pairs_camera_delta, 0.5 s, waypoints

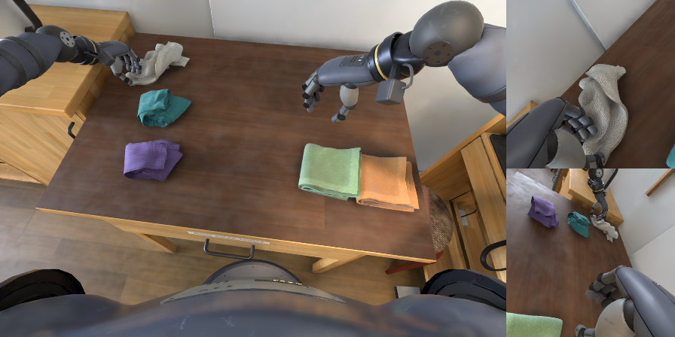R 144 -116 504, 0 47 88, -82 -51 27, 40, tips 15 20 124, 21 74 125, 4 75 125, -12 75 122, -28 77 110. L -365 -284 749, 5 37 93, -37 87 -33, 26, tips 15 -26 125, 21 -67 125, 4 -67 125, -13 -66 122, -28 -69 109. Base. Head 0 62. Camera 1347, 0 -47 -88

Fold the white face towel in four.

R: position x=+0 y=-1 z=+1 rotation rx=-0.1 ry=+0.0 rz=+0.0 grip=+1 thumb thumb_x=+0 thumb_y=+0 thumb_z=+0 index index_x=+1 index_y=+0 index_z=+0 middle middle_x=+0 middle_y=+0 middle_z=+0 ring ring_x=+0 ring_y=+0 ring_z=+0 little little_x=+0 little_y=+0 little_z=+0 | L: position x=+2 y=-3 z=+7 rotation rx=+2.0 ry=+0.6 rz=-0.4 grip=-19 thumb thumb_x=+0 thumb_y=-11 thumb_z=+0 index index_x=+0 index_y=+10 index_z=+0 middle middle_x=+0 middle_y=+9 middle_z=+1 ring ring_x=+0 ring_y=+10 ring_z=+0 little little_x=+0 little_y=+11 little_z=+0 | base forward=+0 left=+0 turn_left=+0.0
